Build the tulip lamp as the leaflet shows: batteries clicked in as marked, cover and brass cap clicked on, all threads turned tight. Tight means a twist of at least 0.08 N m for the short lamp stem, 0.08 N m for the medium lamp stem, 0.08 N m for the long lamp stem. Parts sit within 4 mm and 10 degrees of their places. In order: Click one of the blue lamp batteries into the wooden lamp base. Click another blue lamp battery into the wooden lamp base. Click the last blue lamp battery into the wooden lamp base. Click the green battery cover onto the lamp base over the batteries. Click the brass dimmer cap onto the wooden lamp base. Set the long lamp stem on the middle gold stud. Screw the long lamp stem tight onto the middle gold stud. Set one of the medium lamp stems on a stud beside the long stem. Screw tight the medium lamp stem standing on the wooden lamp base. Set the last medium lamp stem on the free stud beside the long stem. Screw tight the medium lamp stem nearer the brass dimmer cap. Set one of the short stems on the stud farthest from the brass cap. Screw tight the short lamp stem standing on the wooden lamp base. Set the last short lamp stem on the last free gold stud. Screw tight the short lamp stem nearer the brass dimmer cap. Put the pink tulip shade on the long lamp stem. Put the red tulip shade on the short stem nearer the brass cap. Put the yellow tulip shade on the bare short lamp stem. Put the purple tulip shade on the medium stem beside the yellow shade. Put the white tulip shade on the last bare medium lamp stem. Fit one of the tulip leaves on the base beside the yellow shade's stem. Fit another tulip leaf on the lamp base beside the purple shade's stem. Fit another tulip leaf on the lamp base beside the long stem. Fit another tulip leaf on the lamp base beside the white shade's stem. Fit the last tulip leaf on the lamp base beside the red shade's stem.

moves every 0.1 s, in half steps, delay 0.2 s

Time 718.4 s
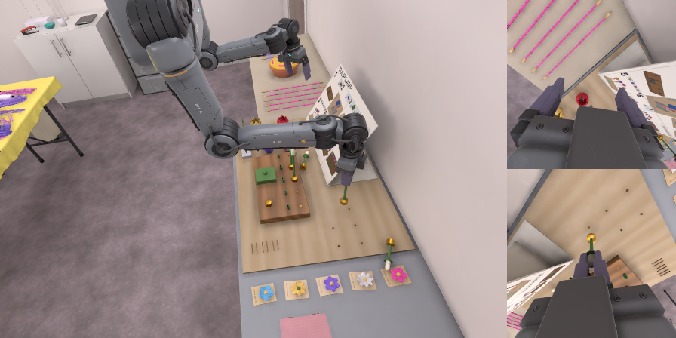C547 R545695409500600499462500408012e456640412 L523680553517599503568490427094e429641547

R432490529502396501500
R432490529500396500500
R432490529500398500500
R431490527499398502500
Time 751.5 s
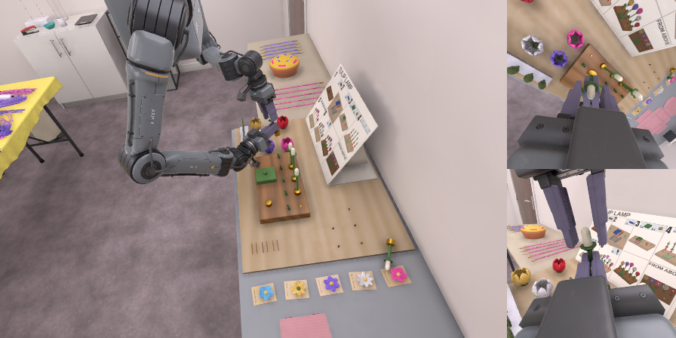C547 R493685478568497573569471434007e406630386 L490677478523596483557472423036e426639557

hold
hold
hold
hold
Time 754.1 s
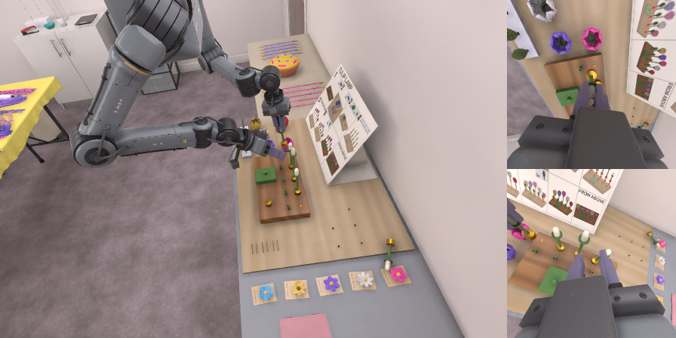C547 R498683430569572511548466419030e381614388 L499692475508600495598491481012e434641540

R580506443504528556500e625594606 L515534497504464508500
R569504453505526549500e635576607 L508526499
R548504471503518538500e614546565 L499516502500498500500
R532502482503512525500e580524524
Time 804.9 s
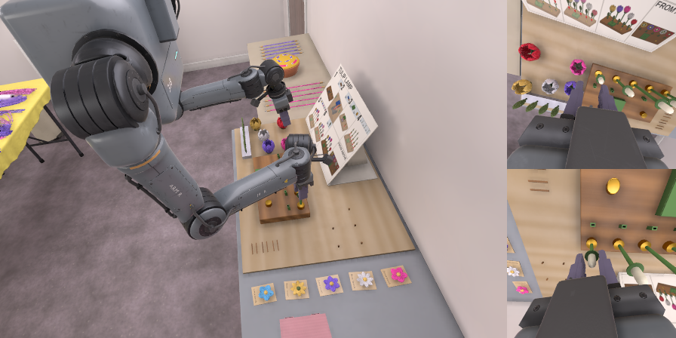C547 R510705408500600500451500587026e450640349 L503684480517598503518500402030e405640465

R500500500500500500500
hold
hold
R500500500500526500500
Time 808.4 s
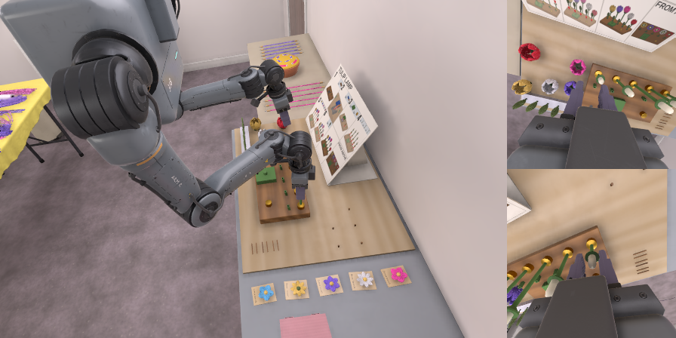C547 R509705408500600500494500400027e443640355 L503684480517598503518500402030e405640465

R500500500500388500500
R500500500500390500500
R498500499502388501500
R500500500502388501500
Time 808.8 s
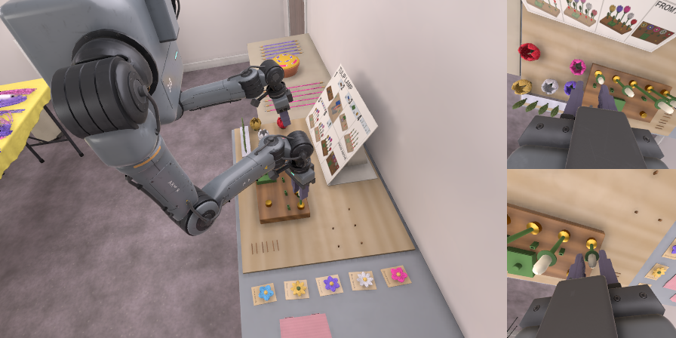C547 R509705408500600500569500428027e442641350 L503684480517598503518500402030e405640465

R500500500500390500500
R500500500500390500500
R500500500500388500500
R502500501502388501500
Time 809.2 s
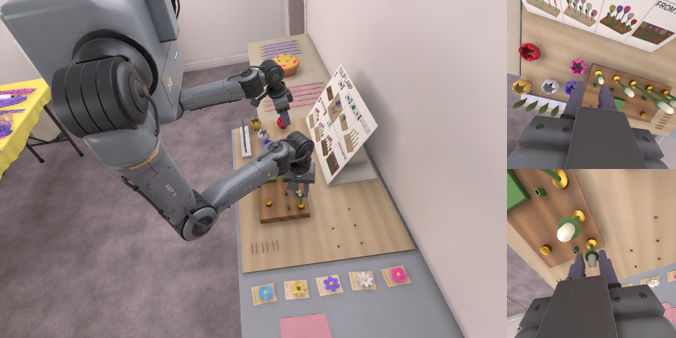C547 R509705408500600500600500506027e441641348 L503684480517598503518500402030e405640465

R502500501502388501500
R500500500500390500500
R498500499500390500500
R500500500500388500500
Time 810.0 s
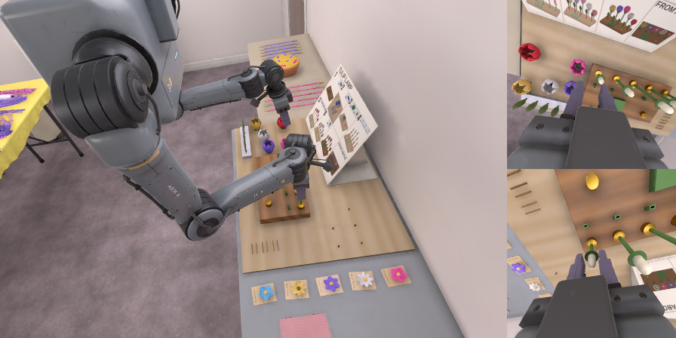C547 R509705408500600500479500598027e447640349 L503684480517598503518500402030e405640465

hold
R498500499500498500500
hold
hold
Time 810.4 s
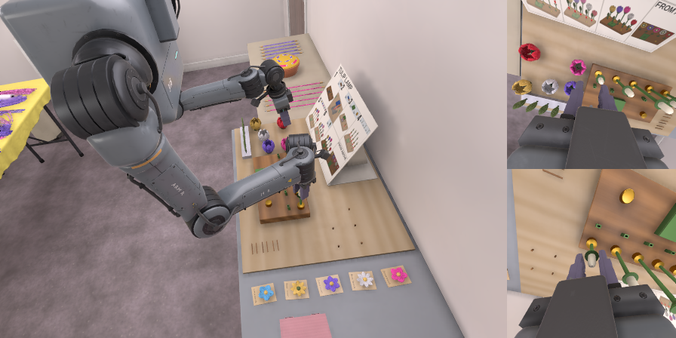C547 R509705408500600500443500582027e450640349 L503684480517598503518500402030e405640465

hold
hold
R500500500500508500500
R500500500500548500500
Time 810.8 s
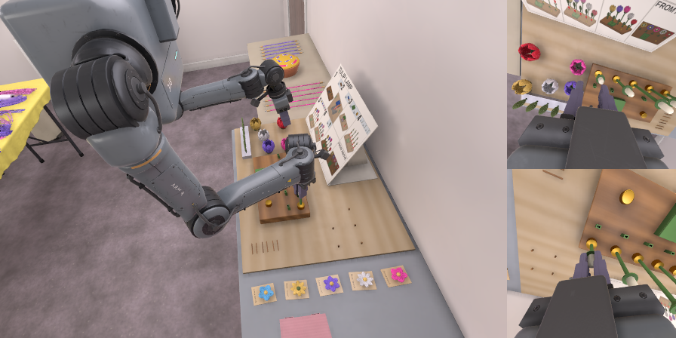C547 R509705408500600500443500582012e450640349 L503684480517598503518500402030e405640465

R500500500500590500500
R500500500500608500500
R500500500500612500500
R500500500500614500500
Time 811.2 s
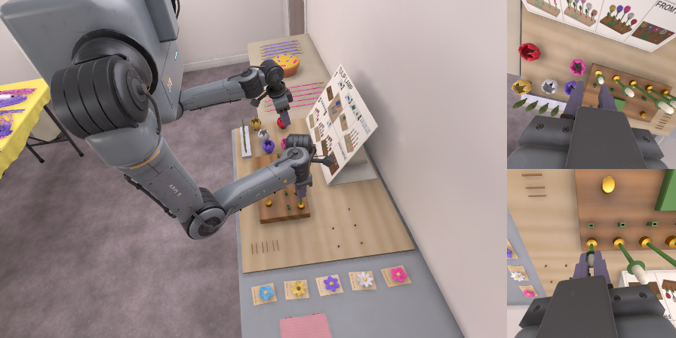C547 R509705408500600500497500600012e446640348 L503684480517598503518500402030e405640465

R500500500500612500500
R500500500500612500500
R499500502500612500500
R500500500500610500500
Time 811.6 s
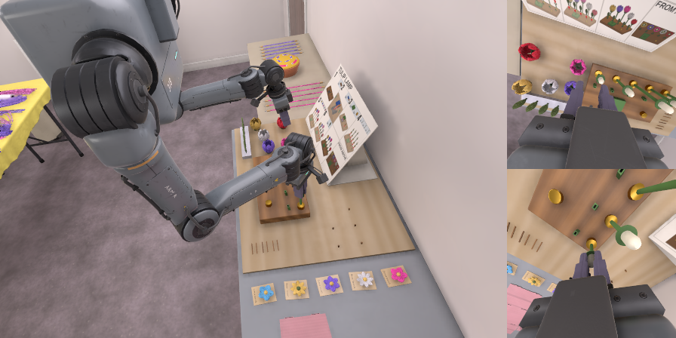C547 R509705408500600500567500574012e443641348 L503684480517598503518500402030e405640465

R500500500502610501500
R499500502502612501500
R499500502500612500500
R499500502500610500500
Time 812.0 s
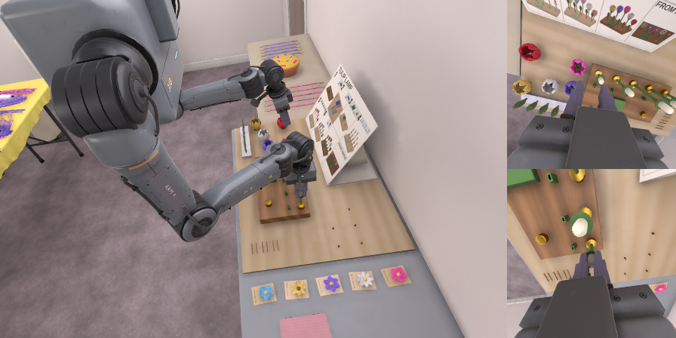C547 R509705408500600500600500498012e441641348 L503684480517598503518500402030e405640465

R500500500500610500500
R499502502500612500500e503498522
R499502502501612498500
R499502502501610498500
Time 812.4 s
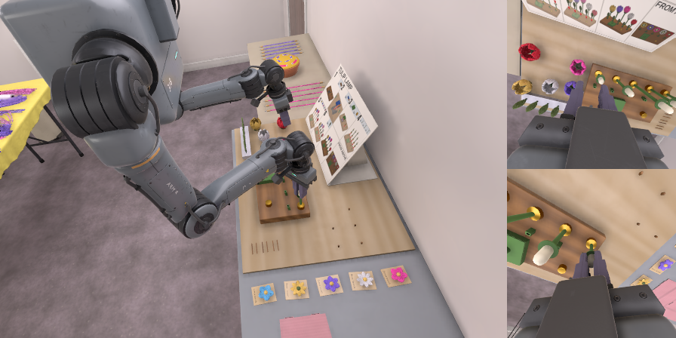C547 R509705408500600500554500416012e442641351 L503684480517598503518500402030e405640465

R499502502501602498500
R499502502500564500500
R499500502500522500500
hold
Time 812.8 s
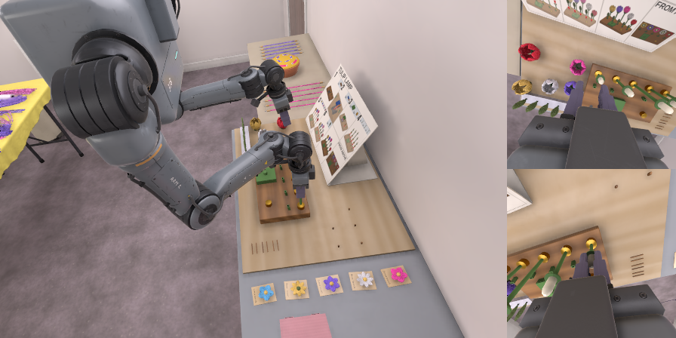C547 R509705408500600500490500400012e443640355 L503684480517598503518500402030e405640465

hold
R499500502500498500514
hold
hold
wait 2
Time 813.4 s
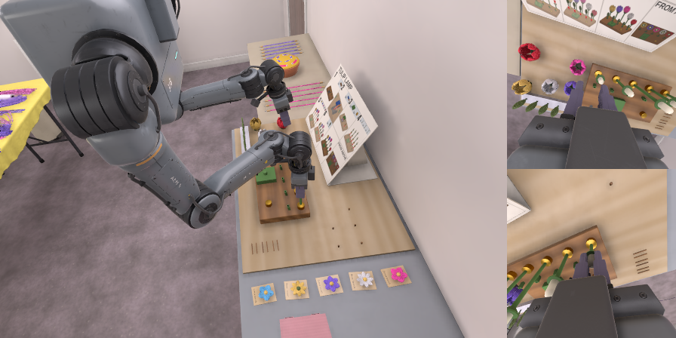C547 R509705408500600500486500401012e443640356 L503684480517598503518500402030e405640465

R501500498
R501500498500474500500
R501500498500428500500
R501500498500398500500
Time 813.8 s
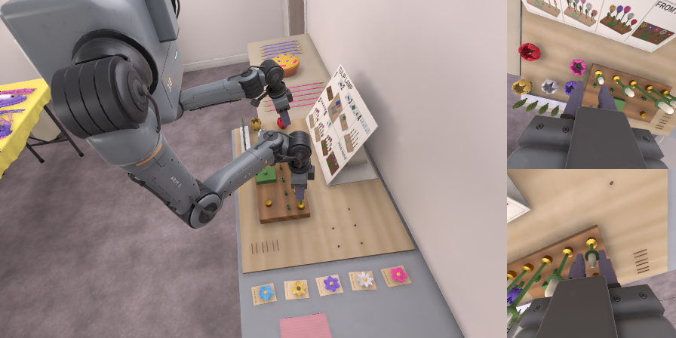C547 R509705408500600500489500401026e443640355 L503684480517598503518500402030e405640465

R501502498500390500500
R500500500500388500500
R500500500502388501500
R500500500502390501500
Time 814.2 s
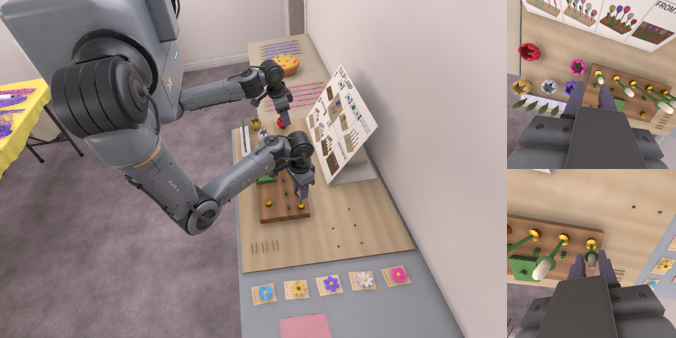C547 R509705408500600500561500421026e442641350 L503684480517598503518500402030e406640465

R499500502500390500500
R500500500500388500500
R500500500502388501500
R500500500502390501500
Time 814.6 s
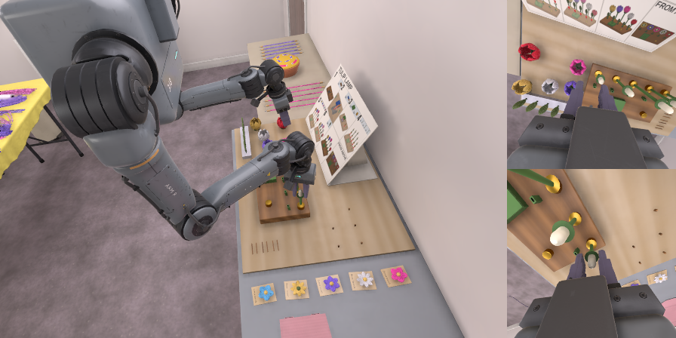C547 R509705408500600500599500484026e441641348 L503684480517598503518500402030e406640465

R500500500500390500500
R500500500500388500500
R500500500500388500500
R500500500502390501500e509498502
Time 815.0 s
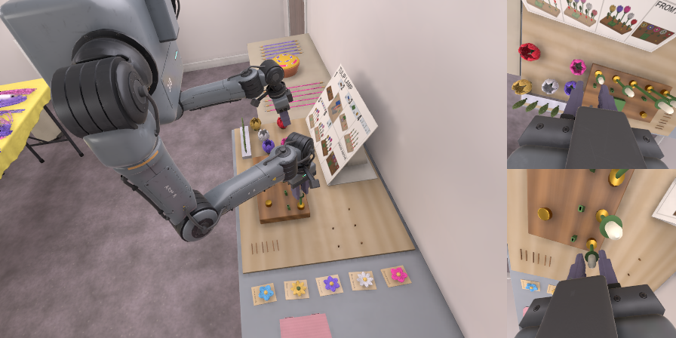C547 R509705408500600500576500565026e443641348 L503684480517598503518500402030e405640465

R501500498502390501500
R499500502500388500500
R502500501500388500500
R501500498499416502474
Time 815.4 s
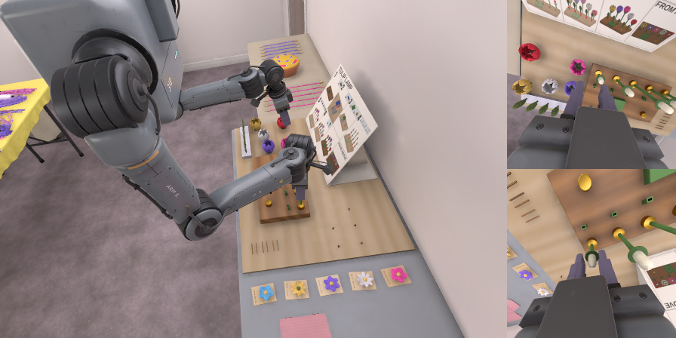C547 R509705408500600500500500600026e446640348 L503684480517598503518500402030e405639465

R500500500500462500500
hold
hold
hold
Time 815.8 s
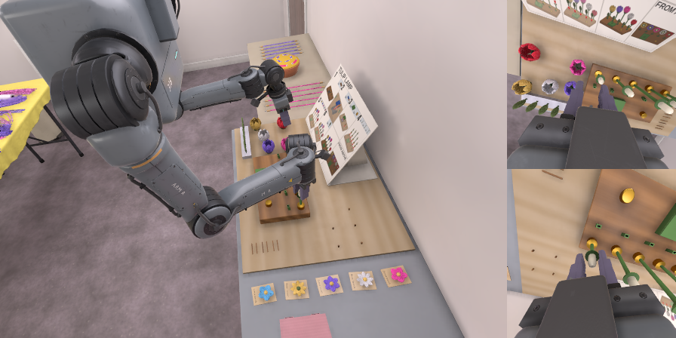C547 R509705408500600500443500582025e450640348 L503684480517598503518500402030e405639465

hold
R500500500500526500500
R500500500500572500500
R500500500500602500500
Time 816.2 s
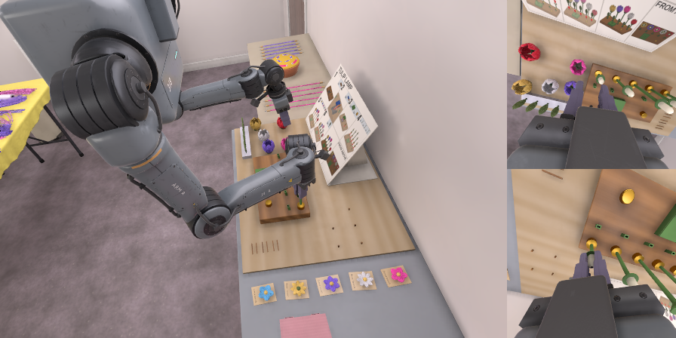C547 R509705408500600500443500582012e450640348 L503684480517598503518500402030e405639465

R500500500500610500500
R500500500502610501500
R500500500502612501500
R500500500500612500500
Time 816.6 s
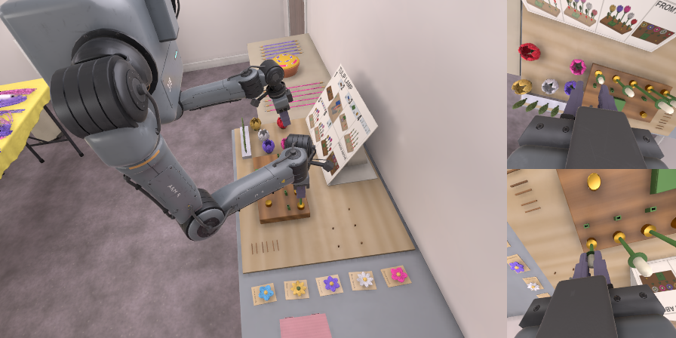C547 R509705408500600500519500598012e445641348 L503684480517598503518500402030e405639465

R500500500500612500500
R500500500502610501500
R500500500502610501500
R500500500500610500500
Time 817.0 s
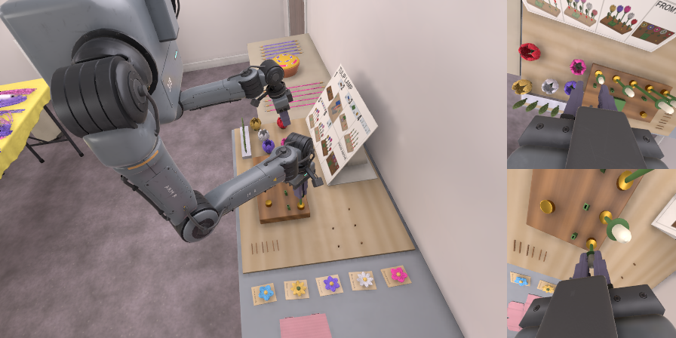C547 R509705408500600500587500549012e442641348 L503684480517598503518500402030e405639465

R500500500500612500500
R500500500500612500500
R500500500500610500500
R500500500500610500500e503498522
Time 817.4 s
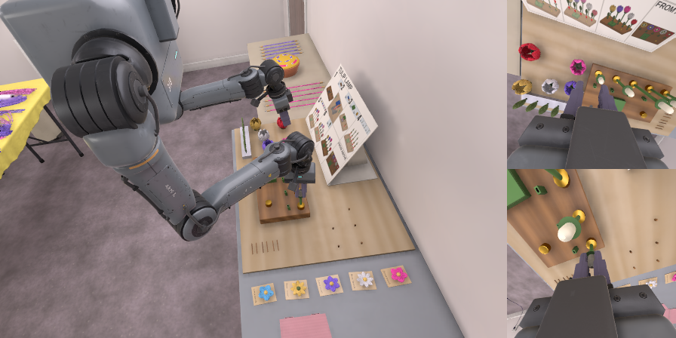C547 R509705408500600500594500466012e441641349 L503684480517598503518500402030e405639465

R500500500501612498500
R500500500501612498500
R500500500500610500500
R500500500500586500500
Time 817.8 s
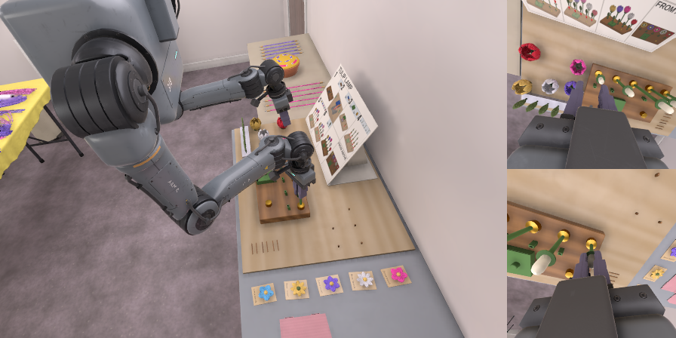C547 R509705408500600500535500406012e442640354 L503684480517598503518500402030e405639465

R500500500500540500500
hold
R500500500500500500500
hold
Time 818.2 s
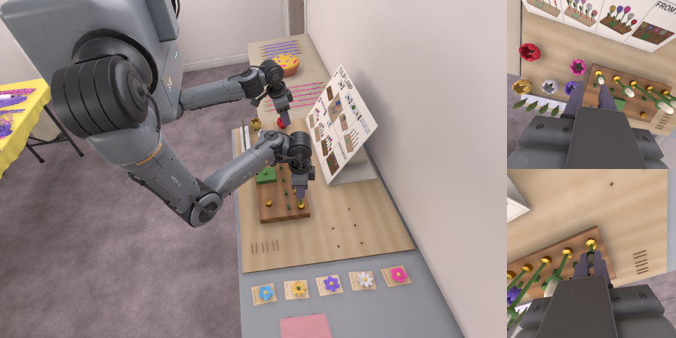C547 R509706408500600500486500401012e443640357 L503684480517598503518500402030e405639465

R500500500500500500514
hold
hold
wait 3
R500500500500474500500
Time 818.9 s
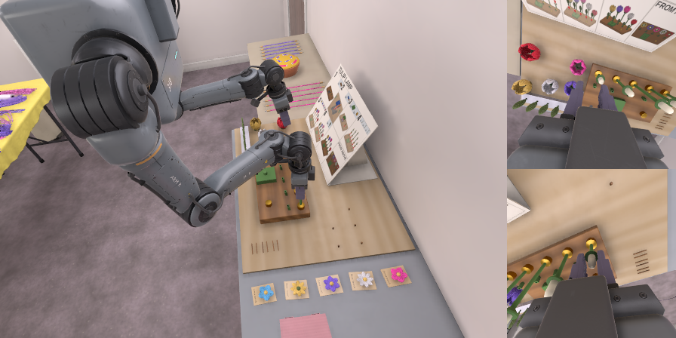C547 R509706408500600500486500401026e443640357 L503684480517598503518500402030e405639465

R500500500500428500500
R500500500500398500500
R501500498500390500500
R500500500502388501500
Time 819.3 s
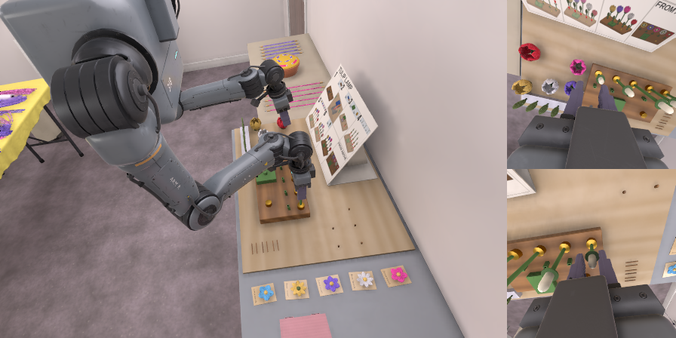C547 R509706408500600500522500403026e443640355 L503684480517598503518500402030e405639465

R500500500502388501500
R500500500500390500500
R500500500500390500500
R500500500502388501500
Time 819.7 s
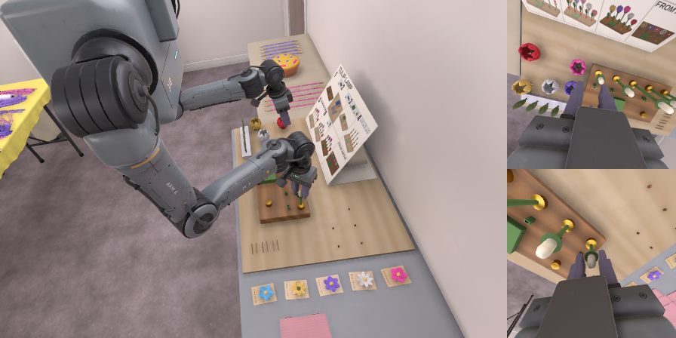C547 R509706408500600500589500454026e442641350 L503684480517598503518500402030e405639465

R500500500502388501500
R500500500500390500500
R500500500500390500500
R500500500502388501500
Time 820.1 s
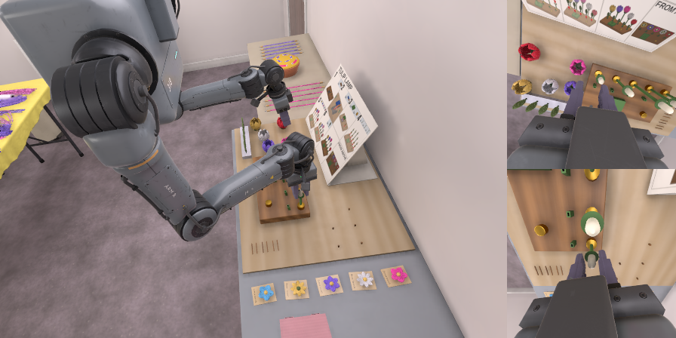C547 R509706408500600500588500547026e442641348 L503684480517598503518500402030e405639465

R499500502502388501500
R500500503500390500500e510500503
R502500501500390500500
R500500500500388500500
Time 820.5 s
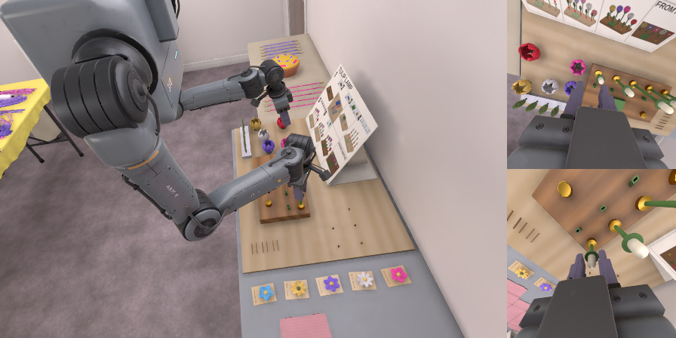C547 R509705408500600500522500598026e445641348 L503684480517598503518500402030e405640465

R501500498502388501500
R501500498500416503473
R500500500499460502500
hold
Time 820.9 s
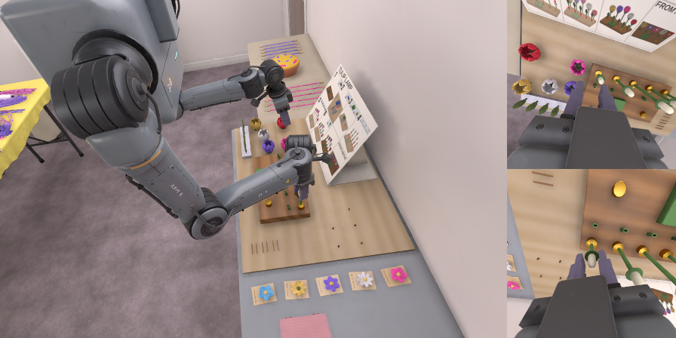C547 R510706408500600500451500587026e449640348 L503684480517598503518500402030e405640465

hold
hold
hold
R500500500500526500500
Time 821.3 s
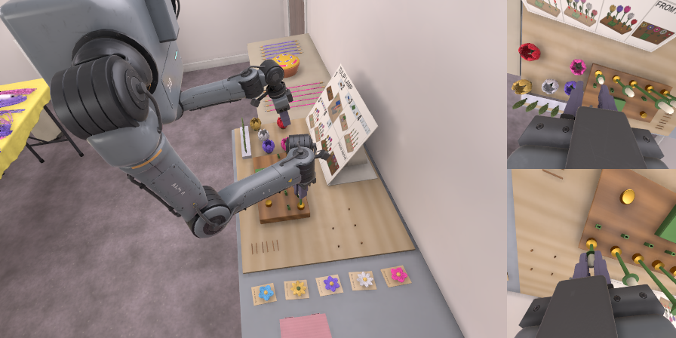C547 R509706408500600500443500582013e450640349 L503684480517598503518500402030e405640465

R500500500501572498500
R500500500501604498500
R500500500500612500500
R500500500500612500500
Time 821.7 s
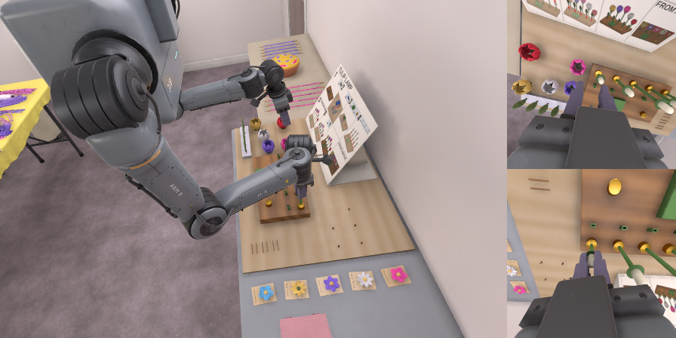C547 R509706408500600500476500597012e448640349 L503684480517598503518500402030e405640465

R500500500500610500500
R500500500500610500500
R499500502500612500500
R499500502500612500500
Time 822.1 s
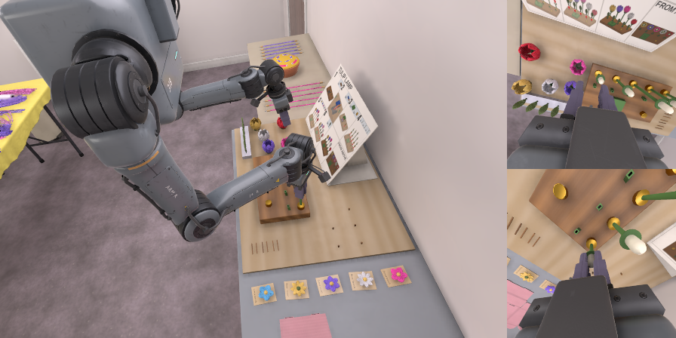C547 R509706408500600500558500581012e444641348 L503684480517598503518500402030e405640465

R499500502500610500500
R500500503502610501500
R500500503502612501500
R500500503501612498500
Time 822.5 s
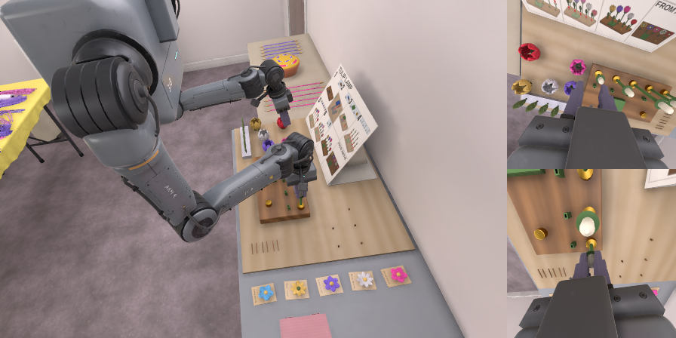C547 R509706408500600500600500509012e442641348 L503684480517598503518500402030e405640465

R502500501501610498500
R502500501501612498500
R502500501501612498500e505496526
R502500501501612498500
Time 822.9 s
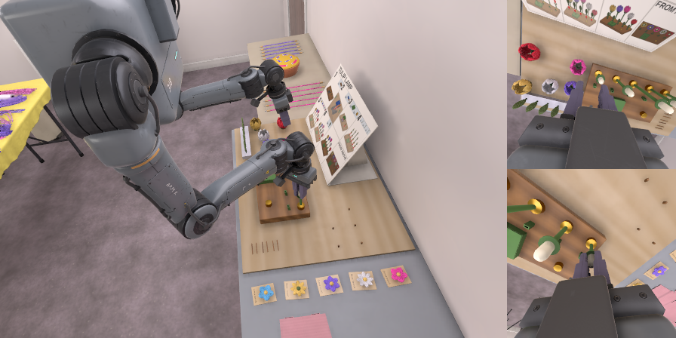C547 R509706408500600500571500430012e442641350 L503684480517598503518500402030e405640465

R502500501500612500500
R500500500500586500500
R500500500500540500500
hold
